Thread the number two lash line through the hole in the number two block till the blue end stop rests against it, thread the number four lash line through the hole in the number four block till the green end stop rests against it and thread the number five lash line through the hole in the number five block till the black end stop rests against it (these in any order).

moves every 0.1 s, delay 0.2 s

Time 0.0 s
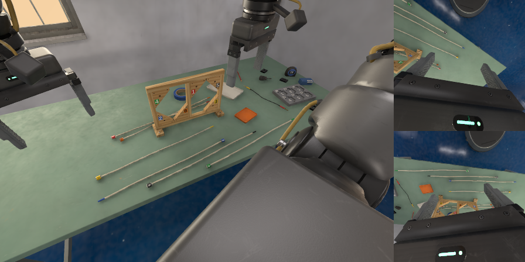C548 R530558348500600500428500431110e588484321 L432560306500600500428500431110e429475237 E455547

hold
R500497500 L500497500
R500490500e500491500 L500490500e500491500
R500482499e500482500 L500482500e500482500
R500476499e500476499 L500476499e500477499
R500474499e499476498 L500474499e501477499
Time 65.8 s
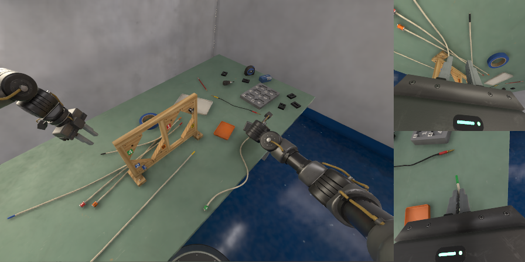C551 R575671393527570566589508455004e596620290 L396638355533594507515487598032e358559293 E500550

R450481474503485505500e503510484 L525488498508515496500
R450480473503485505500 L525489498507515495500
R450481473502485505500 L524488497506515495500
R450481474502485506500 L525488498506516494500
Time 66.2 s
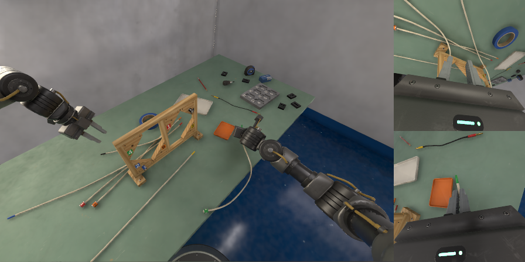C551 R554663382507568573596516476004e599624283 L407634354539591510535475590032e357559291 E500550

R450481474501485506500 L525489498506516494500
R450481474501485506500e486511492 L525489497506515494500
R450481473501485506500 L524489497506515494500
R450480472501485506500 L521489497505514494500
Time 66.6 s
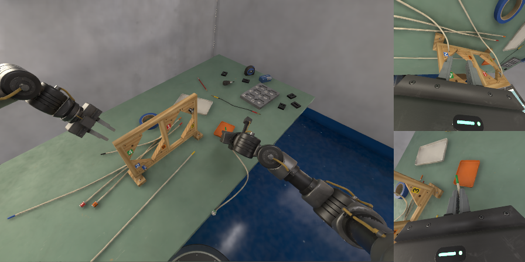C551 R533655371485566574597524498004e598627279 L417629353549587507553464577032e357558292 E500550

R450480472500485506500 L518491497504511495500
R451480472500485506500 L513494498503508497500
R451481472500485506500 L508497499502505498500
R451481472499485506500e473504507 L504498500
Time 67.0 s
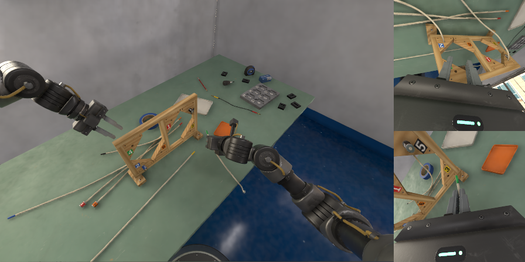C551 R511647360464563569593532519004e591631277 L426625351556582503563454563032e358558294 E500550

R450480471498485505500
R451481471498486505500
R450481470498485505500
R452481470498485505500
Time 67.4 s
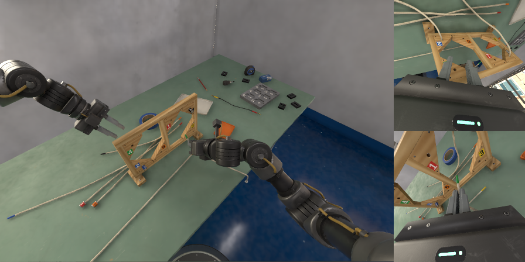C551 R490638348445560559584540538004e580632280 L427624351558582503564453561032e359558295 E500550

R453480470497485505500
R456482473497487505500
R462485476498488504500e474495507
R473489483499492503500
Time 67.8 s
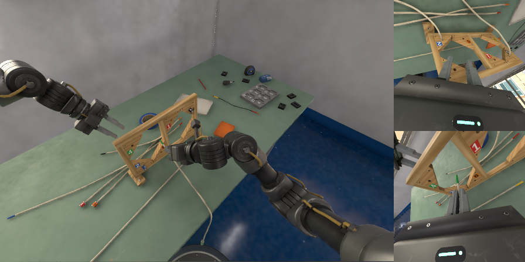C551 R467629334429556542569548554004e565629288 L427624351558582503564453561032e359558295 E500550

R484492489499495502500
R493496495
R498499499500499501500
hold
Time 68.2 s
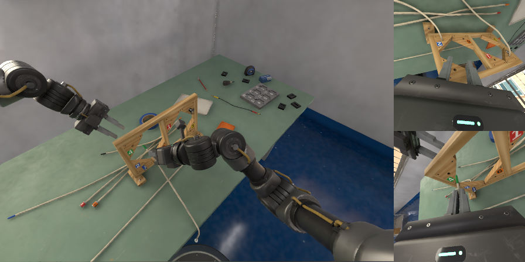C551 R459626329424554535563550559004e560628289 L427624351558582503564453561032e359558295 E500550

R501500500
hold
hold
hold
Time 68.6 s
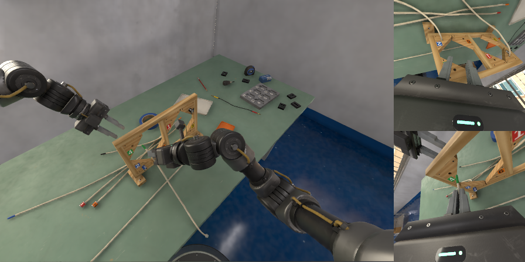C551 R459626329423554535563551559004e559628289 L427624351558582503564453561032e359558295 E500550

hold
hold
hold
R501500500
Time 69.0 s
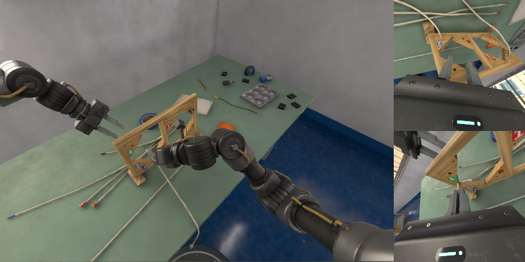C551 R459626329423554535563551559004e559628289 L427624351558582503564453561032e359558295 E500550

hold
hold
hold
hold
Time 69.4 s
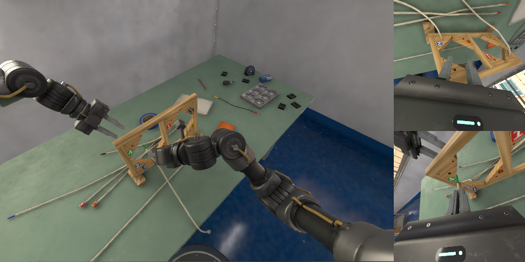C551 R459626329423554535563551559004e560628289 L427624351558582503564453561032e359558295 E500550

hold
hold
hold
R497499499
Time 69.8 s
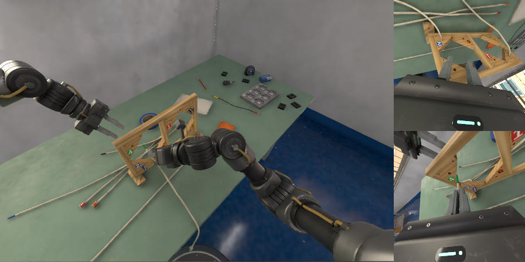C551 R459626329423554535563551559004e560628289 L427624351558582503564453561032e359558295 E500550

R494499498500499499500
R490500497499498499500
R487500496499498499500
R486500496499498499500
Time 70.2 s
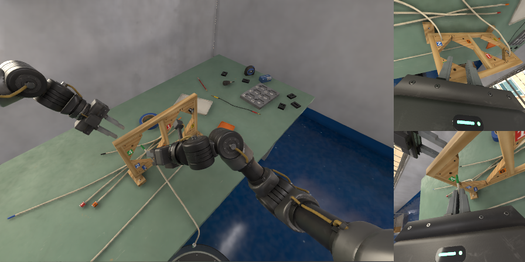C551 R457626329423555534562550560004e558627290 L427624351558582503564453561032e359558295 E500550

R489500499
R492500502500499499500
R494500504
R495500505500500500500
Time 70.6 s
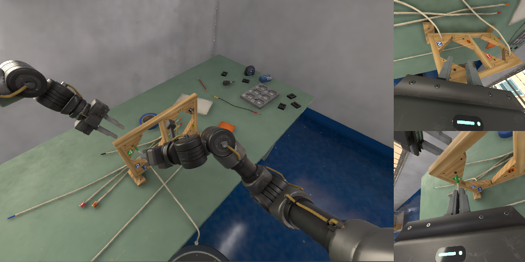C551 R452626328423556532562550561004e554626291 L427624351558582503564453561032e359558295 E500550

R495500505
R496499504
R497499503
hold
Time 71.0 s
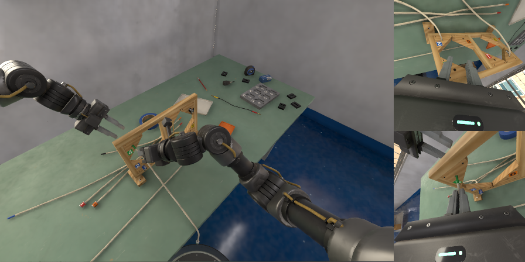C551 R450626330424556531562550561004e552625292 L427624351558582503564453561032e359558295 E500550

hold
R500500500
hold
hold
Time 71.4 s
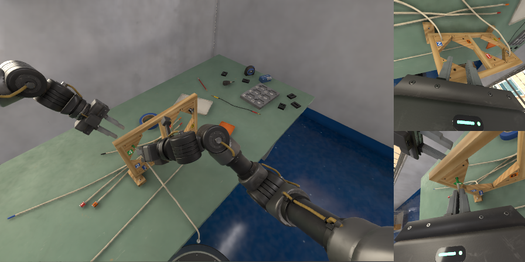C551 R449626331424556532562550561004e551624293 L427624351558582503564453561032e359558295 E500550

hold
hold
hold
hold
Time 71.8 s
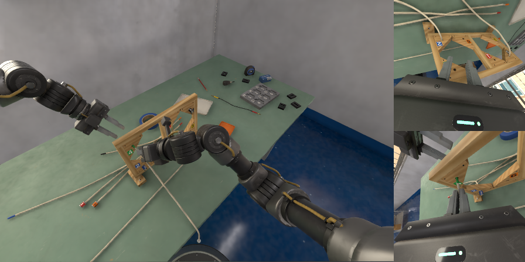C551 R449626331424556532562550561004e551624293 L427624351558582503564453561032e359558295 E500550

R499500502
R496500504
R494499507
R492500509
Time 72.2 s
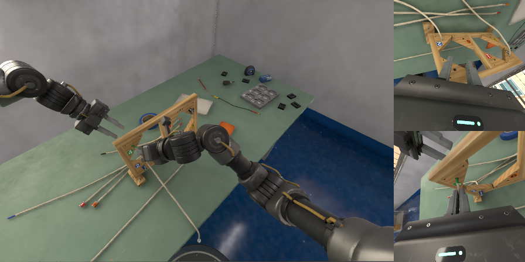C551 R449626331423556531562550561004e551624293 L427624351558582503564453561032e359558295 E500550

R491500510
R491500509
R493499507
R495499505
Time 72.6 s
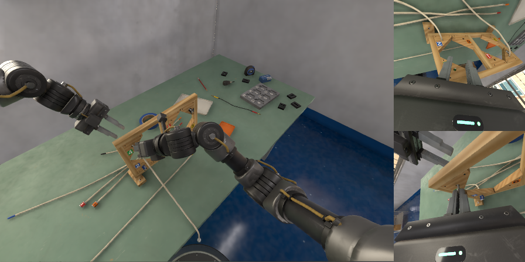C551 R445626335424556531562550561004e549623294 L427624351558582503564453561032e359558295 E500550

R498500503
hold
hold
hold
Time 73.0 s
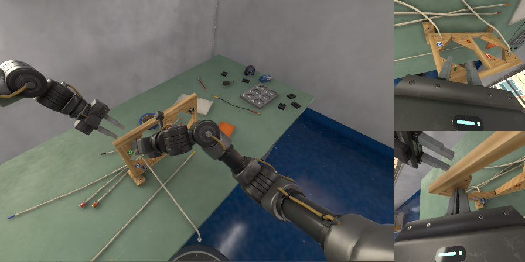C551 R444626337423556531562550561004e547621296 L427624351558582503564453561032e359558295 E500550

hold
hold
hold
L504502497500500500497
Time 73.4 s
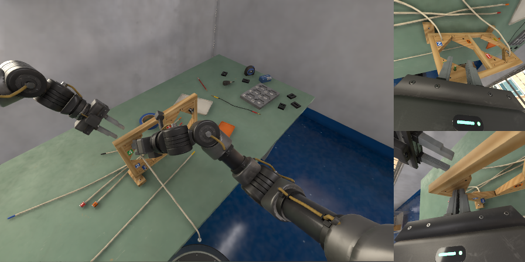C551 R444626337423556532562550561004e547621296 L427624351558582503564453561032e359558295 E500550

L508505495500500500494
L512508492
L515510490
L516510491
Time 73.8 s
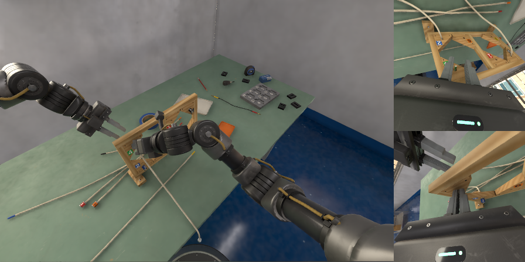C551 R444626337424556532562550561004e547621296 L430626350558582503564453561026e359559294 E500550

L514509492
L510506494
L505503497
L502501498
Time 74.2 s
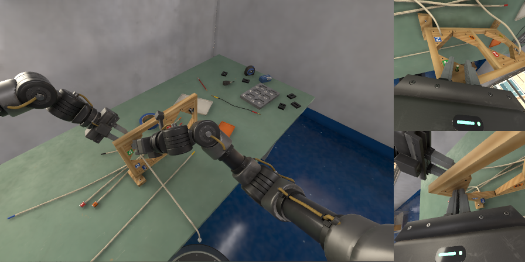C551 R444626337424556532562550561004e547621296 L436630346558582503564453561026e360562295 E500550

hold
L500500500
L500500500500500500474
hold
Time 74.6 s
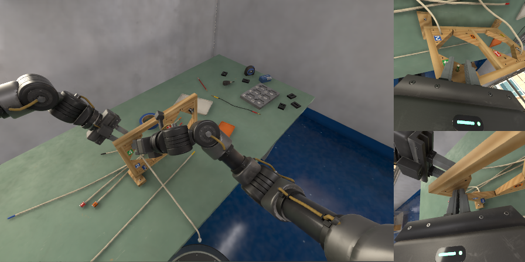C551 R444626337424556532562550561004e547621296 L436630345558582503564453561026e360563295 E500550

hold
hold
hold
hold
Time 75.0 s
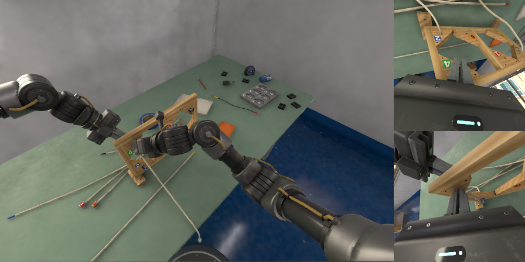C551 R444626337424556532562550561004e547621296 L436630345558582503564453561005e360563295 E500550

hold
hold
hold
R500499500500500500520
hold
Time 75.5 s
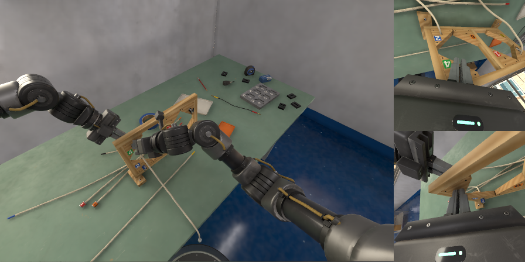C551 R444626337424556532562550561004e547621295 L436630345558582503564453561005e360563295 E500550

hold
hold
hold
R502499499
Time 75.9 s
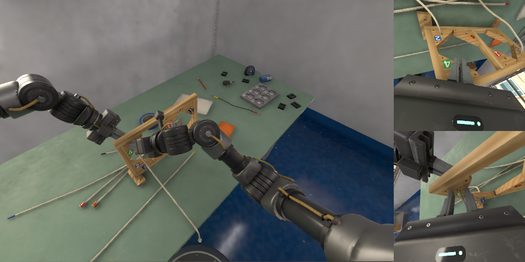C551 R444626337424556532562550561024e547621296 L436630346558582503564453561005e360563295 E500550

R503498498
R508495496 L500500501
R513490493500500500503e504502500 L498500503
R518485493 L493500508e501495502
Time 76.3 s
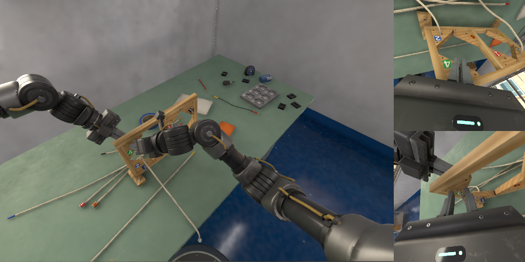C551 R445625336424556531562550561024e548621296 L436630346558582503564453561005e360563295 E500550

R521482495 L488499512
R523481501e520483520 L482500516500499501500
R524481507e529474528 L477501517500497502500
R524479512e534467532 L472502516499493503500
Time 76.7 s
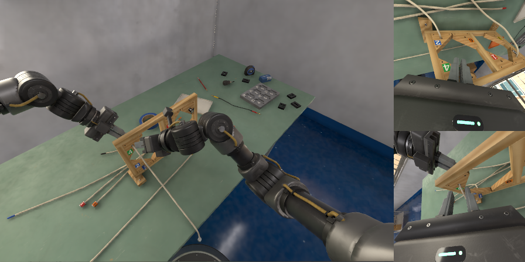C551 R452619334423556532562550561027e551620298 L433630350558582503564453561005e360561296 E500550

R524480515e533466529 L469503511497489504500
R524480516e531468523 L466504507497485506500
R523479515e530468519 L464505504496483507500
R520482513e524474514 L463505500496483507500
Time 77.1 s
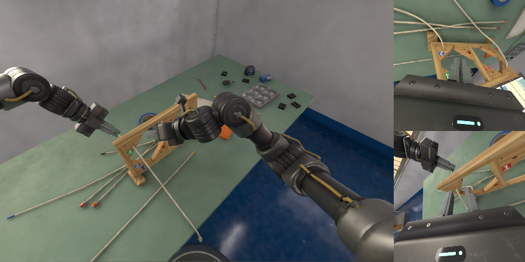C551 R463610339424556532562550561027e564608309 L420631355553584507558458570005e359560295 E500550

R518484513 L461506496495483506500
R513489509 L459508490494484506500
R508493506e510489504 L456508485494484506500
R503497502e507493502 L455509481494484506500
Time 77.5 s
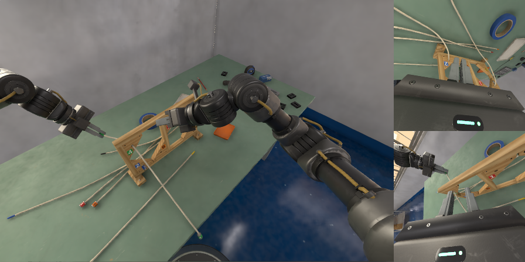C551 R471603345424556532562550561027e574597315 L404634355542590513542468585005e355559290 E500550

R501498500 L454509479494485506500
L455509477493486505500
L456510476493487505500
L457512475494488505500
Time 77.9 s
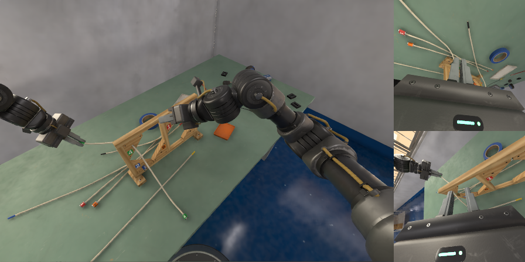C551 R473602346424556532562550561027e577595316 L385638348531594514523479595005e350558281 E500550

L458513473494489504500
L459514470494491503500
L460514469495492503500
L462515469495493503500
